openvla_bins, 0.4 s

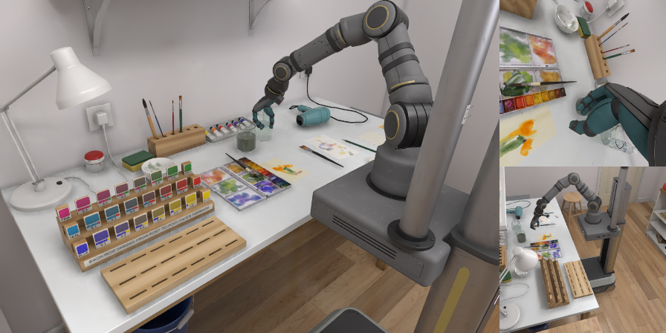R 56 -139 1234, 25 80 55, -90 -1 44, 21, tips 12 23 104, 17 56 105, 4 56 105. Base. Camera 634, 2 -87 -49

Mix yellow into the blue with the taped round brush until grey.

95 150 124 107 49 73 66 128 128 128 128 128 128 128 128 128 128 128 128
